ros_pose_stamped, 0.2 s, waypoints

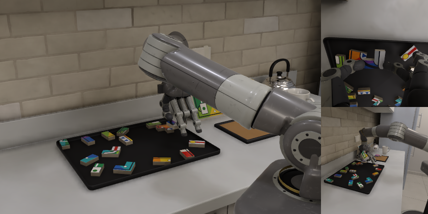R 619 -336 55, -3 2 -100, -91 42 4, 45, tips 0 -37 159, 30 109 169, 0 32 160, -30 109 169. Base. Camera -93 733 562, 56 -76 -33, -81 -58 -1
pose: {position: {x: 0.6192, y: -0.3356, z: 0.0548}, orientation: {x: 0.539, y: -0.842, z: -0.017, w: 0.008}}
gripper: {position: 0.0453}
thumb: {thumb_x: 0.0000, thumb_y: -0.0368, thumb_z: 0.1592}
index: {index_x: 0.0303, index_y: 0.1085, index_z: 0.1691}
middle: {middle_x: 0.0000, middle_y: 0.0318, middle_z: 0.1603}
ring: {ring_x: -0.0303, ring_y: 0.1086, ring_z: 0.1691}
base: {forward: 0.0000, left: 0.0000, turn_left: 0.000}

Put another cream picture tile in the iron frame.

pose: {position: {x: 0.5826, y: -0.3838, z: 0.0547}, orientation: {x: 0.539, y: -0.842, z: -0.016, w: 0.010}}
gripper: {position: 0.0305}
thumb: {thumb_x: 0.0000, thumb_y: -0.0338, thumb_z: 0.1572}
index: {index_x: 0.0303, index_y: 0.1082, index_z: 0.1693}
middle: {middle_x: 0.0000, middle_y: 0.0283, middle_z: 0.1585}
ring: {ring_x: -0.0303, ring_y: 0.1082, ring_z: 0.1693}
